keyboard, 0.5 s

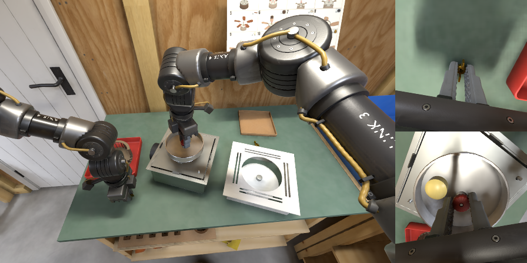R -46 488 408, 0 100 0, 49 0 -87, 25. L -249 631 274, 0 100 0, -8 0 100, 13. Base. Head 0 47. Camera 647, 0 73 68, 100 0 0

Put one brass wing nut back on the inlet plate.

R> x24 L> a16 r70 x13
